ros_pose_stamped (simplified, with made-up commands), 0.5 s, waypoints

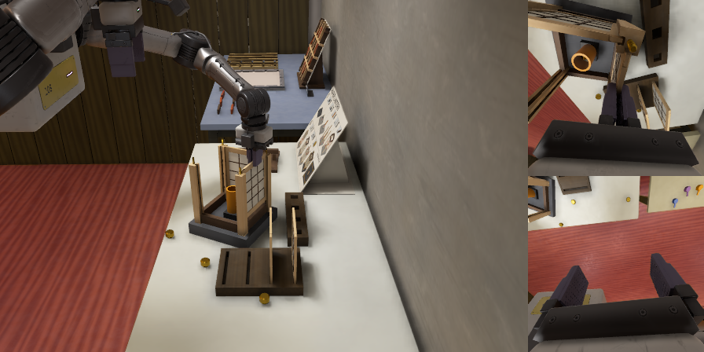R 319 -227 642, 0 0 -100, 9 -100 0, 94. L 514 222 242, 0 0 -100, 89 -45 0, 5. Base. Camera 577 -1088 854, -3 89 -45, 100 2 -2
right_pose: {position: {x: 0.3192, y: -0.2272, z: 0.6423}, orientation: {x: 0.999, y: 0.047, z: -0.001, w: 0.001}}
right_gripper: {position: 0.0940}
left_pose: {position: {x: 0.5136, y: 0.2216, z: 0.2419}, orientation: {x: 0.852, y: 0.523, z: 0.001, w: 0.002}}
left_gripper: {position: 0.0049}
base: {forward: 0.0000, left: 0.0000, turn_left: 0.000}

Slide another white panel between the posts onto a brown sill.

right_pose: {position: {x: 0.3194, y: -0.2270, z: 0.6425}, orientation: {x: 0.999, y: 0.047, z: -0.001, w: 0.001}}
left_pose: {position: {x: 0.5138, y: 0.2220, z: 0.2305}, orientation: {x: 0.852, y: 0.524, z: 0.001, w: 0.001}}
left_gripper: {position: 0.0259}
base: {forward: 0.0000, left: -0.0002, turn_left: 0.000}
